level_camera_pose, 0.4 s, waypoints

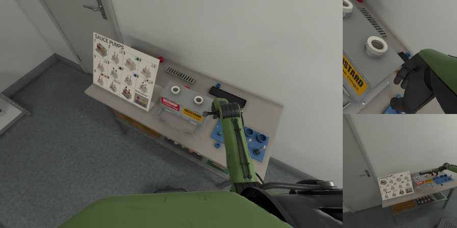R 217 714 416, 2 100 1, 16 -2 99, 26, tips 15 27 124, 24 67 126, 6 67 125, -10 40 66. Base. Camera 865, 0 87 50, 100 0 0
R554679354502600501516498599026t500500500i500500500m500500500r500500500 B500500500

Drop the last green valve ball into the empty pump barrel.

R567698340501600501527499596026
